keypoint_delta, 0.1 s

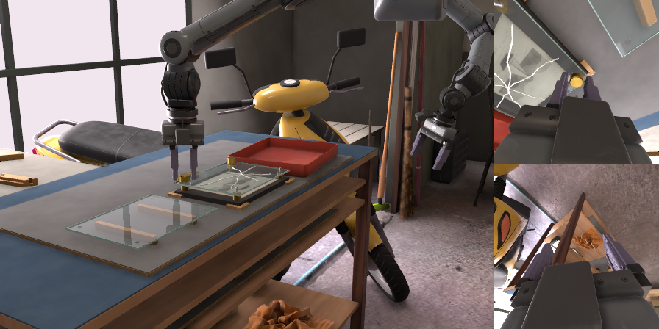R 577 428 1698, -28 95 11, 43 23 -87, 94. L -146 339 1214, 0 100 0, -99 0 -11, 31. Base. Camera 1260, 0 25 97, 100 0 0

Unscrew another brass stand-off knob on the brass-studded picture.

R500500500 L500500500531499504469499496 B500500500
